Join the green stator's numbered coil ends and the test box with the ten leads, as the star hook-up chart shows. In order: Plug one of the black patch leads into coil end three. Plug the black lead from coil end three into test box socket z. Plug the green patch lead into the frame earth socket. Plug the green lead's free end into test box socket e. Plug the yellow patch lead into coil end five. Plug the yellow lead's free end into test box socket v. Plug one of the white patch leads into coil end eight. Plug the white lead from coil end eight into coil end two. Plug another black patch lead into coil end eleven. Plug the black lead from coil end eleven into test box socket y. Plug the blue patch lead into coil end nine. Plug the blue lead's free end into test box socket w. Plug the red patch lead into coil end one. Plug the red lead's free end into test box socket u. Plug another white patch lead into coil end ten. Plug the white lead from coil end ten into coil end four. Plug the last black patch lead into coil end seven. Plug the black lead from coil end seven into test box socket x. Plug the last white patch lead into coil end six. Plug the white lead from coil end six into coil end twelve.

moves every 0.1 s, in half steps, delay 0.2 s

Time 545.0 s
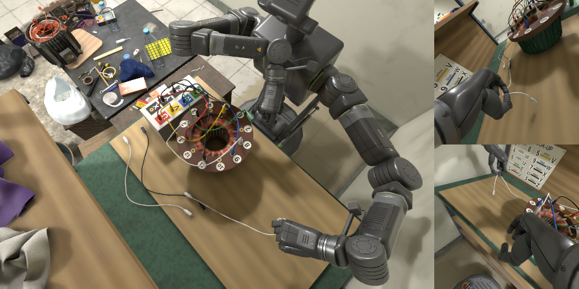C568 R546672338530594484452500412014t517526606i518567608m507544574r490541566l478539559e469635394 L542673248484599505593516468000t518461607i519448608m507455563r490457556l478458551e622659283

L498496504500500500500
hold
hold
hold
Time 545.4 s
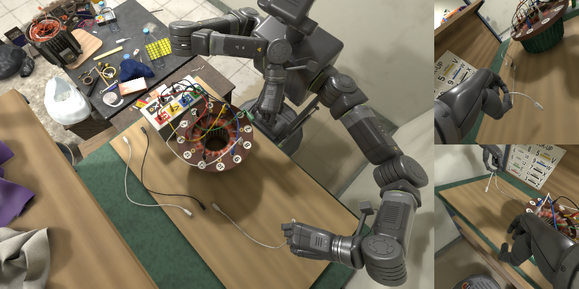C568 R546671338530594484452500412014t517526606i518567608m507544574r490541566l478539559e469635394 L546671247483598505594518472000t518461607i519448608m507455563r490457556l478458551e625659284

L501498503
hold
hold
hold
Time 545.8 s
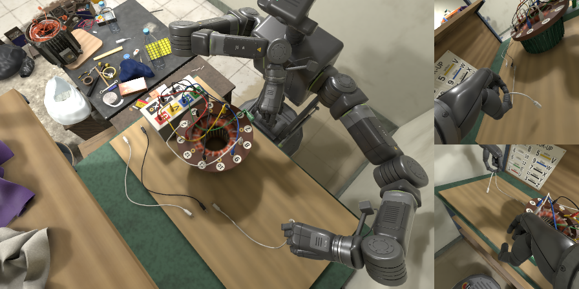C568 R546671338530594484452500412014t517526606i518567608m507544574r490541566l478539559e469635394 L546671247483598505594518472000t518461607i519448608m507455563r490457556l478458551e625659284

hold
hold
hold
hold
